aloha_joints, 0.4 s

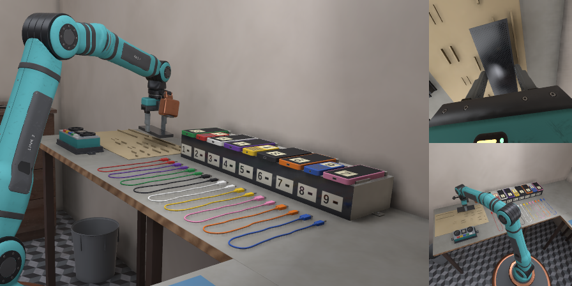R joints -49 18 87 2 73 119, 566 590 63, -1 4 -100, 94 34 1, 59. Camera 289 -1100 360, 29 94 -20, 96 -29 5
[-0.854, 0.313, 1.519, 0.030, 1.282, 2.073, 0.54]

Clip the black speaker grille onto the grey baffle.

[-0.968, 0.174, 1.674, 0.018, 1.282, 2.175, 0.43]
